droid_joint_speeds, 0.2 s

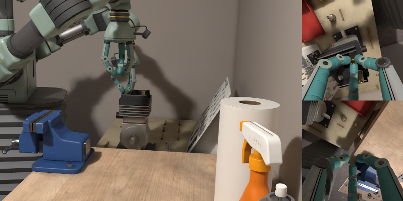R joints 130 45 -100 111 -98 120 -51, 399 -216 349, 0 0 -100, -25 -97 0, 16, tips 0 -16 147, 14 9 147, -14 8 146. L joints 116 13 -101 99 -96 99 -134, 445 2 252, 1 0 -100, -100 8 -1, 8, tips 0 13 144, 8 -8 144, -11 -3 143. Torso joints 294. Base. Camera 314 -1334 494, 16 97 -21, 99 -16 3

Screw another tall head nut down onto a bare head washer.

[0.00, 0.00, 0.00, 0.00, 0.00, 0.00, 0.00, 0.89, 0.000, 0.000, 0.000, 0.000, 0.000, 0.000, 0.000, 0.000, 0.000, 0.00, 0.00, 0.00, 0.00, 0.00, 0.00, 0.00, 0.93, 0.003, 0.038, 0.018, 0.046, -0.043, 0.030, -0.057, -0.019, 0.031, 0.000, 0.000, 0.000, 0.00]
